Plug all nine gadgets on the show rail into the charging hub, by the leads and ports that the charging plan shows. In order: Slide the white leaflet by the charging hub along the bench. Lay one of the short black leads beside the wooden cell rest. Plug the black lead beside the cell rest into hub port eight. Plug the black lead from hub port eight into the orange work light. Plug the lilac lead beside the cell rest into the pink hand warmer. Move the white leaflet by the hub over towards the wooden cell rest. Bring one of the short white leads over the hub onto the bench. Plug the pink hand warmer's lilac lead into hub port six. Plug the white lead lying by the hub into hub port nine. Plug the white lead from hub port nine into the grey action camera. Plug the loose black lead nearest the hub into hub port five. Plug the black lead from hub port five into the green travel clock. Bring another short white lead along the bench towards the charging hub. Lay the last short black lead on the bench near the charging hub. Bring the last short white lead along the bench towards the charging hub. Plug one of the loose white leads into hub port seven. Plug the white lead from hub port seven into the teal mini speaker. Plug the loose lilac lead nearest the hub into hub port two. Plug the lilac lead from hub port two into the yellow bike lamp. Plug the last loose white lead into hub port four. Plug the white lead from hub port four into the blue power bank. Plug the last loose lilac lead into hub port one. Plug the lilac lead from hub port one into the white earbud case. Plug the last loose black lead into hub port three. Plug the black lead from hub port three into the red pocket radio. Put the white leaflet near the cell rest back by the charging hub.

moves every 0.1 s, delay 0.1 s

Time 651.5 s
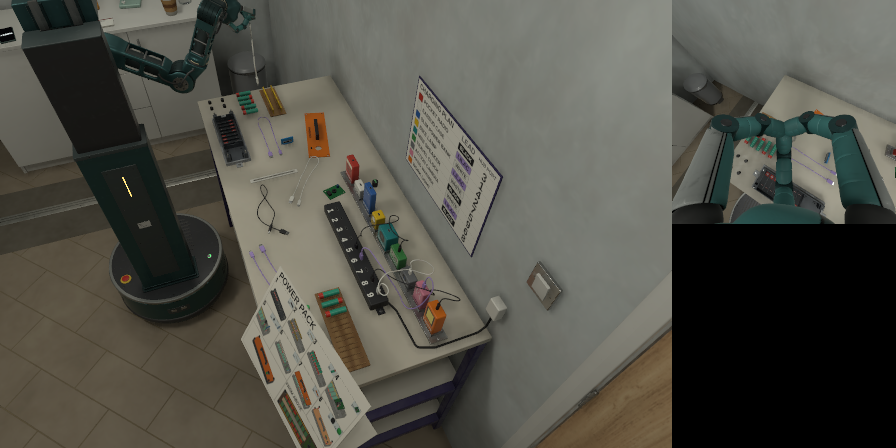C549 R422711671550564558544539419000t500495636i506504636m493504636e367738621

R496500510 B489500500
R496500511 B489500500
R496500511 B488500500
R495500511 B488500500
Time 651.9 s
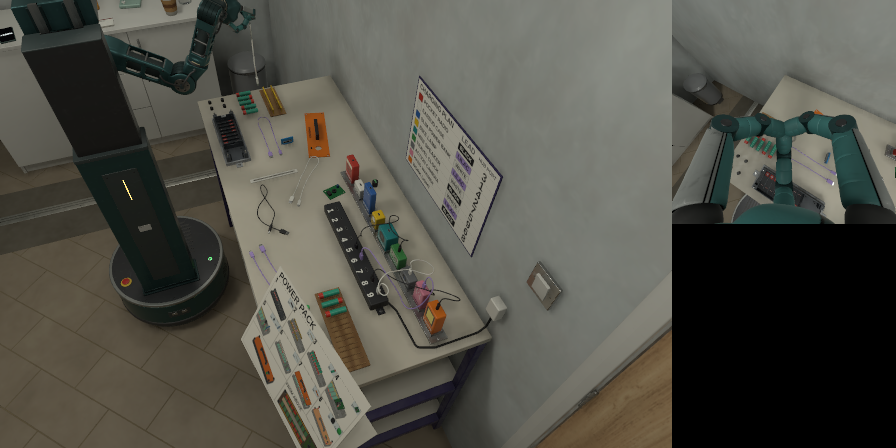C549 R422711671550564558544539419000t500495636i506504636m493504636e368738620

R495499511 B488500500
R495499512 B487500500
R495500513 B487500500
R495500513 B486500500
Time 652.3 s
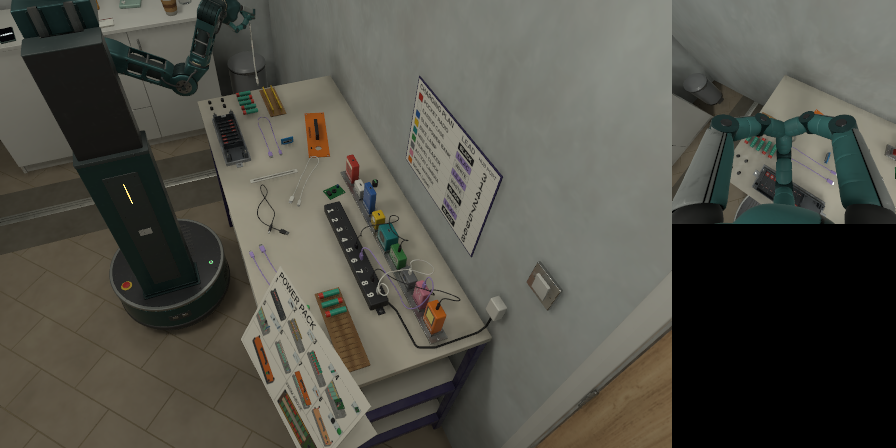C549 R422711671550564558544539419000t500495636i506504636m493504636e369739618

R495500513 B486500500
R495500513 B485500500
R495500513 B486500500
R494500514 B485500500
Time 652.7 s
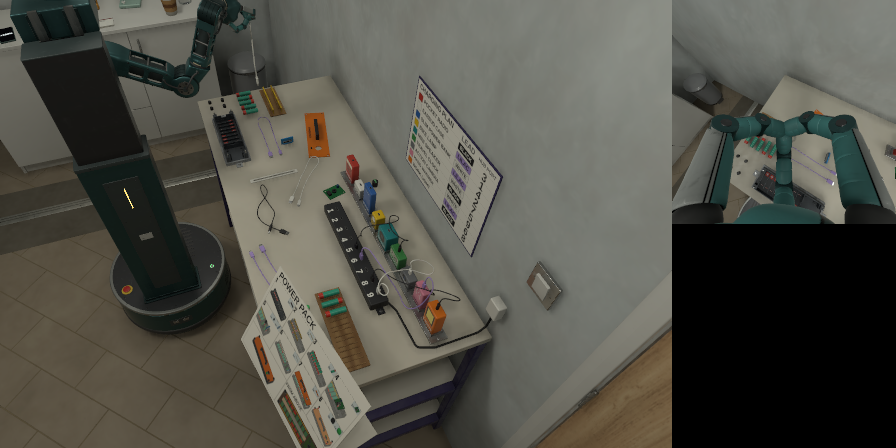C549 R422711671550564558544539419000t500495636i506504636m493504636e370739617

R494500515 B485500500
R494500515 B484500500
R494499515 B484500500
R494500515 B483500500
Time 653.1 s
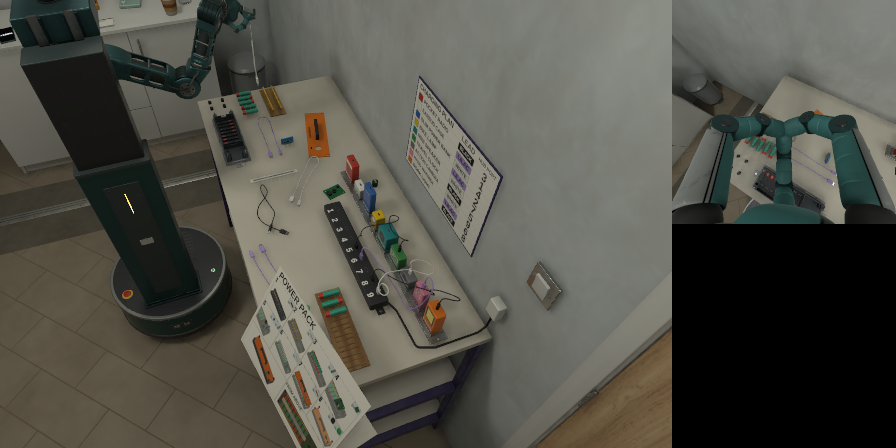C549 R422711671550564558544538419000t500495636i506504636m493504636e371740615

R494500515 B483500500
R494500515 B483500500
R494499516 B483500500
R493499516 B483500500
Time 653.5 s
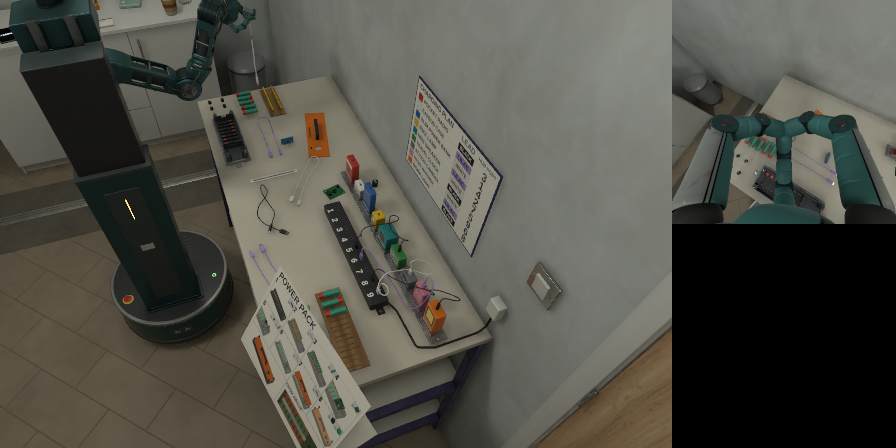C549 R422711671550564558544539419000t500495636i506504636m493504636e372740613

R493500516 B483500500
R493500517 B483500500
R494500517 B482500500
R494499517 B482500500
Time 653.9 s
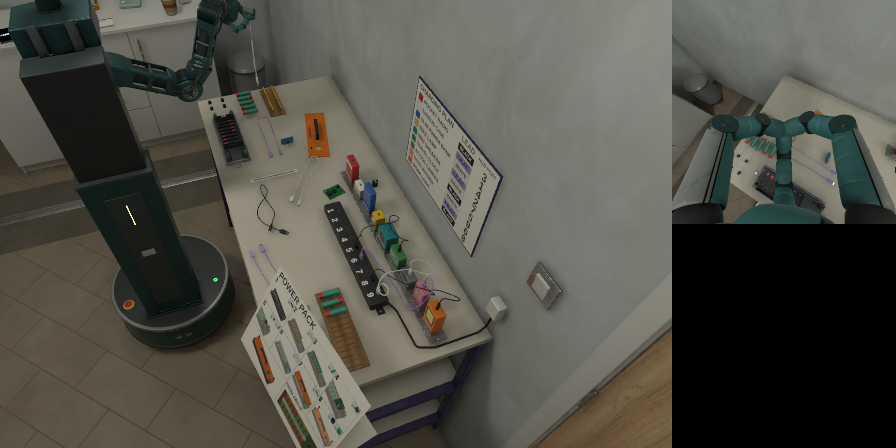C549 R422711671550564558544539419000t500495636i506504636m493504636e373740611

R493499516 B482500500
R493500517 B482500500
R493500518 B481500500
R493500517 B481500500
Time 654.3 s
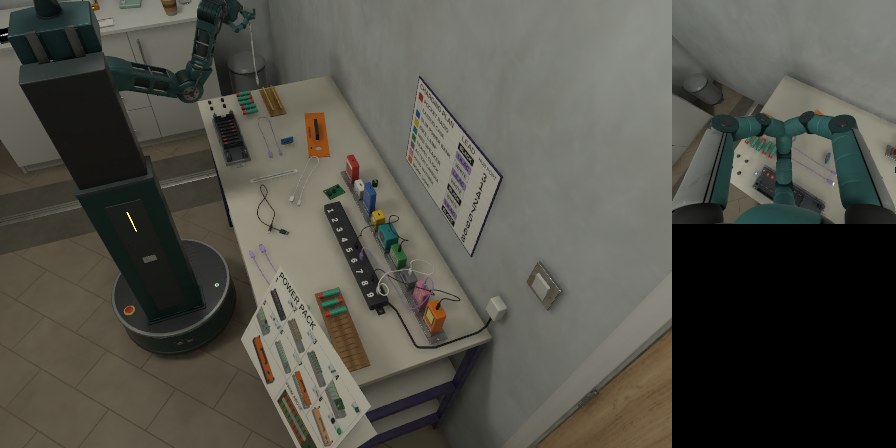C549 R422711671550564558544538419000t500495636i506504636m493504636e373740609

R493500517 B482500500
R493500517 B482500500
R493500517 B481500500
R493499518 B481500500
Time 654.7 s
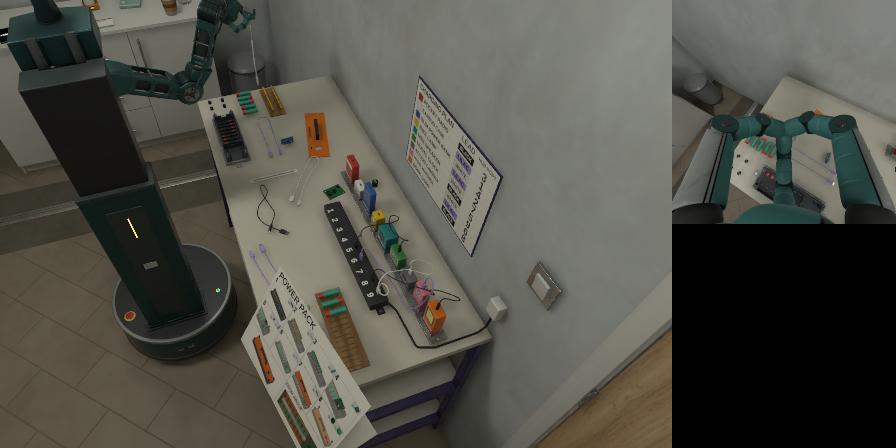C549 R422711671550564558544538419000t500495636i506504636m493504636e374739607

R494499517500500500500 B481500500
R493499517 B482500500
R493500517 B481500500
R493500517 B482500500
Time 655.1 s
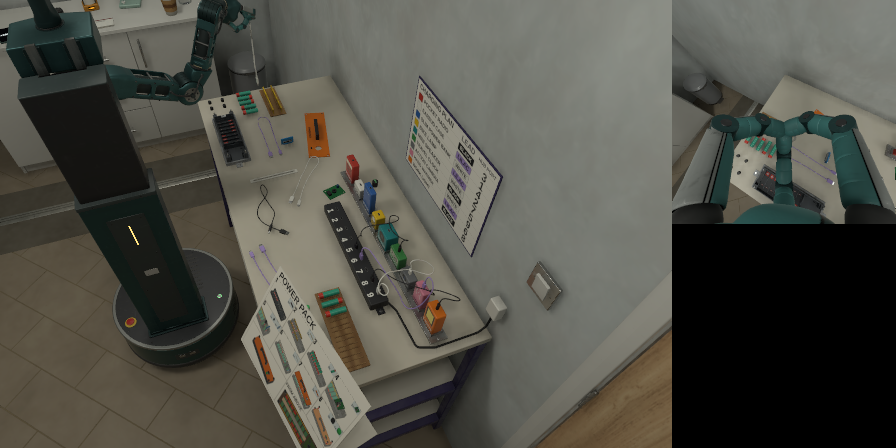C549 R422711671550564558544538419000t500495636i506504636m493504636e374738604

R493500517 B482500500
R493500517 B482500500
R493500517 B481500500
R493500517 B482500500
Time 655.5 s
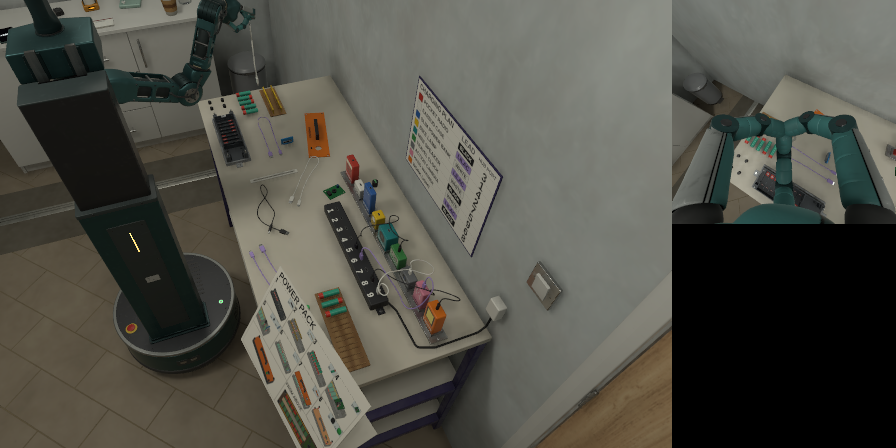C549 R422711671550564558544538419000t500495636i506504636m493504636e374737601

R493499517 B482500500
R493499517 B482500500
R494500517 B482500500
R494500516 B483500500
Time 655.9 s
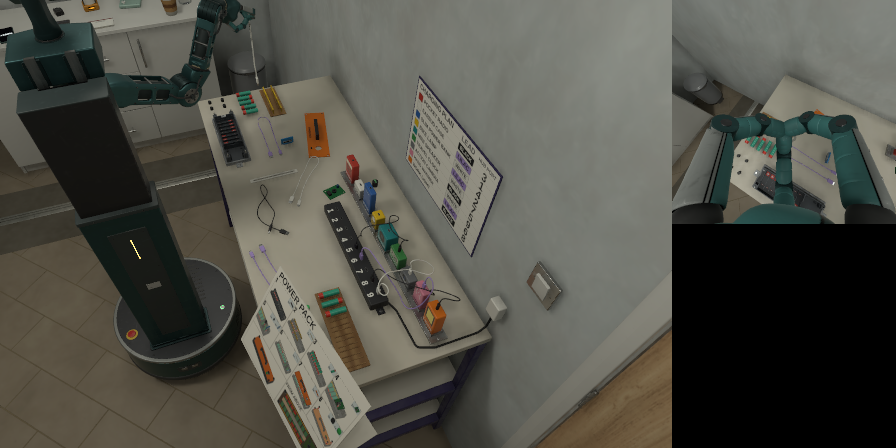C549 R422711671550564558544538419000t500495636i506504636m493504636e374736599

R493500516 B483500500
R493499516 B483500500
R494500515 B483500500
R494500515 B483500500
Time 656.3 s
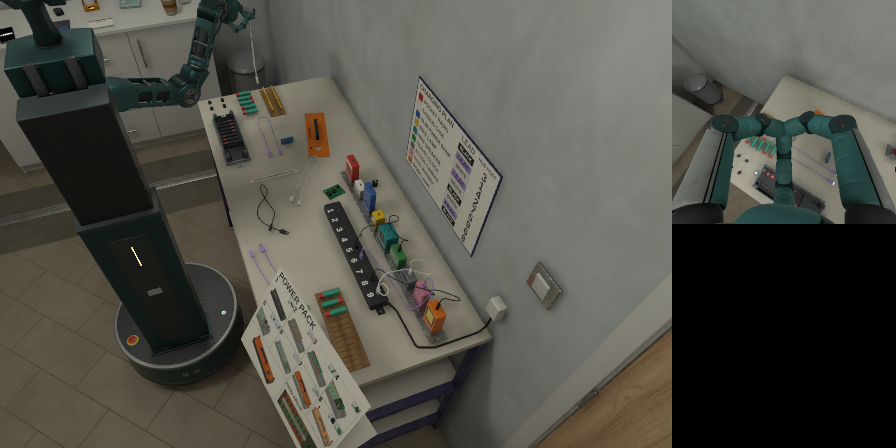C549 R422711671550564558544538419000t500495636i506504636m493504636e374734596

R494500515 B484500500
R494499515 B484500500
R494499515 B484500500
R494500515 B484500500
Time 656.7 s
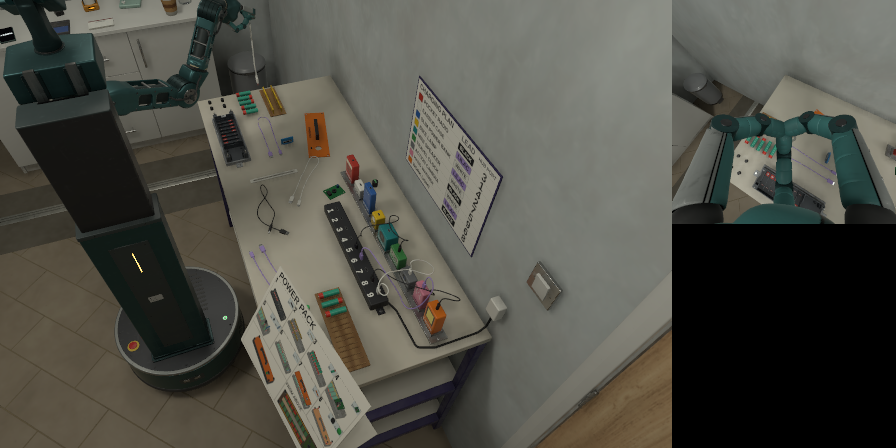C549 R422711671550564558544538419000t500495636i506504636m493504636e374733592

R494500514 B485500500
R495500513 B485500500
R494500513 B486500500
R495500513 B486500500
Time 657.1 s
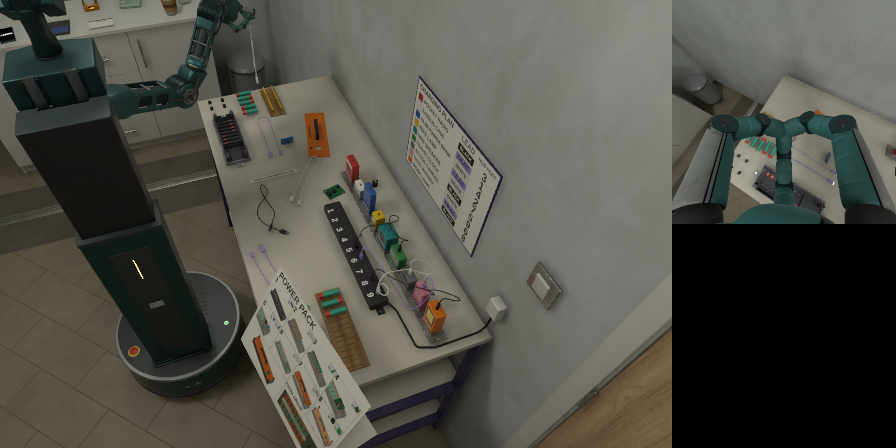C549 R422711671550564558544538419000t500495636i506504636m493504636e374731589

R495499513 B487500500
R495500513 B487500500
R495500511 B487500500
R495500511 B487500500
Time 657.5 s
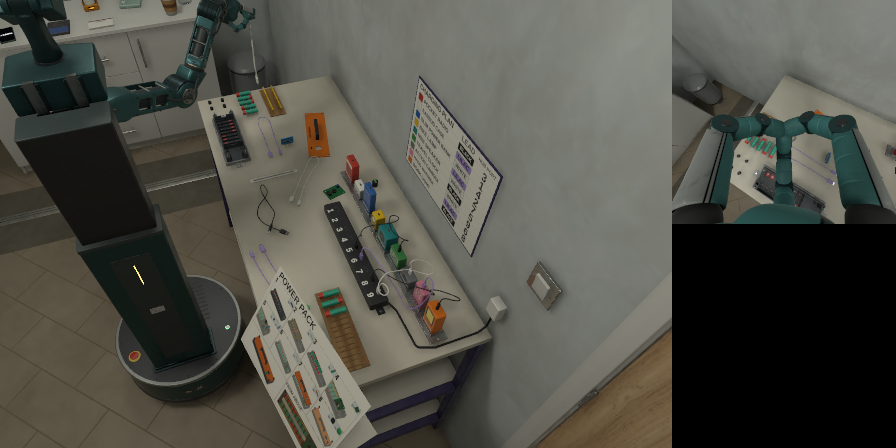C549 R422712671550564558544538419000t500495636i506504636m493504636e374729587

R495499511 B488500500
R496499511 B488500500
R496500511 B489500500
R496500510 B489500500
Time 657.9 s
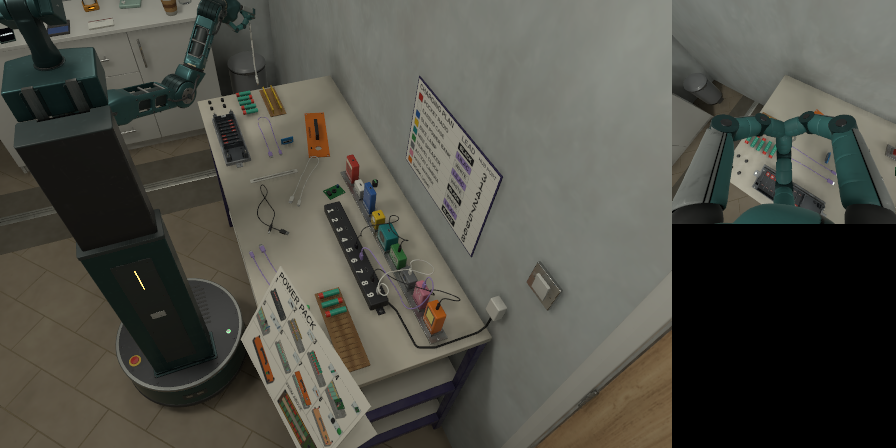C549 R422711671550564558544538419000t500495636i506504636m493504636e374727584

R496500509 B490500500
R496499509 B490500500
R496500508 B491500500
R496500508 B491500500
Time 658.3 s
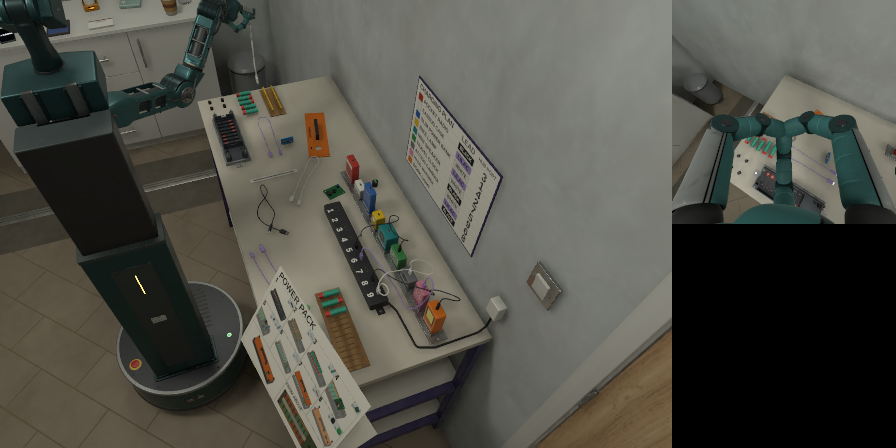C549 R422711671550564558544538419000t500495636i506504636m493504636e374725582

R497500508 B492500500
R497499508 B492500500
R497500507 B493500500
R497500506 B493500500
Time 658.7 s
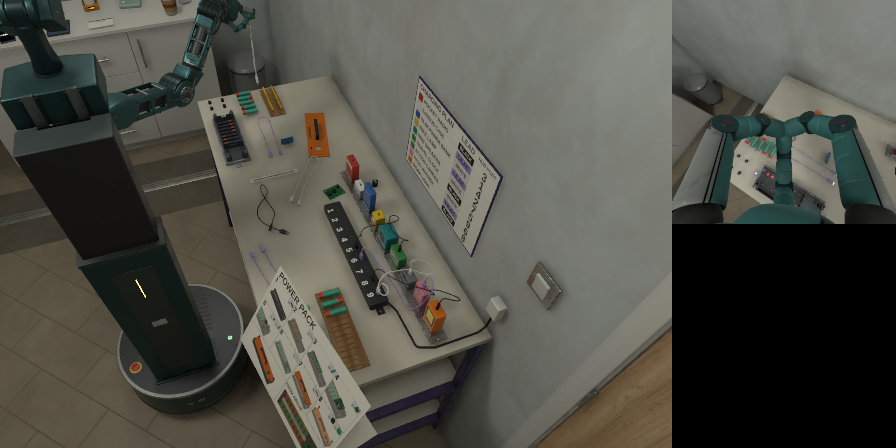C549 R422711671550564558544538419000t500495636i506504636m493504636e374723580

R498500505 B494500500
R498500505 B494500500
R498500505 B495500500
R498500505 B495500500
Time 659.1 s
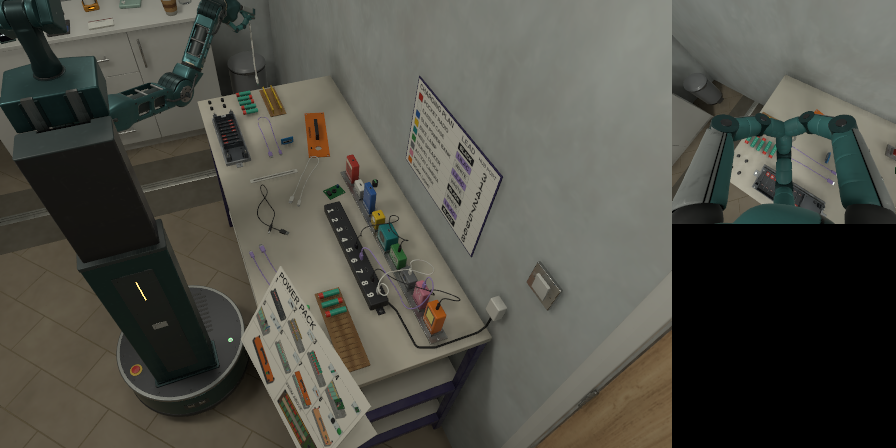C549 R422711671550564558544538419000t500495636i506504636m493504636e374721578

R498499504 B496500500
R498499503 B496500500
R499500502
R499500502 B498500500
